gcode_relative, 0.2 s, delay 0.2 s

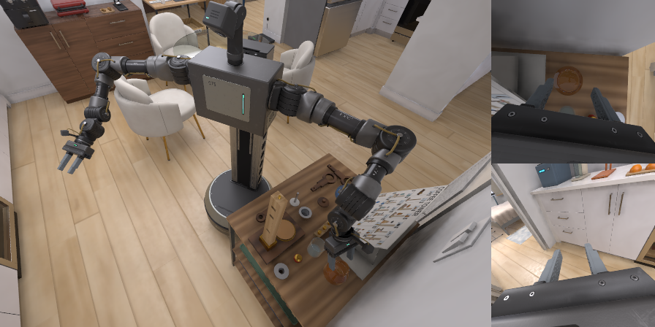R 617 -531 191, 94 10 -33, 10 -99 0, 44. L 463 625 134, 27 33 -91, 78 -63 0, 72. Base. Camera 829 402 953, -59 -26 -77, -43 90 2

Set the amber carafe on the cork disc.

T2 G91 G1 X0.0 Y0.6 Z0.2 A-0.3 B0.1 C0.1 S71.8
